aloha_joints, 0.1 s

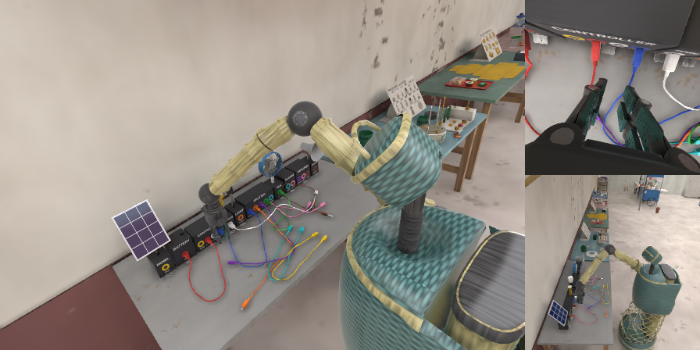R joints 128 -5 34 85 -31 -52 55, 780 115 86, 0 -1 -100, -15 -99 1, 30. Torso joints 547. Base. Camera -154 532 976, 68 -51 -52, -66 -74 -14
[2.240, -0.081, 0.602, 1.488, -0.549, -0.900, 0.965, 0.27, 0.547, 0.000, 0.000, 0.000]

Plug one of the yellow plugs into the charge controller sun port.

[2.330, -0.047, 0.538, 1.657, -0.505, -0.807, 1.161, 0.27, 0.547, 0.000, 0.000, 0.000]
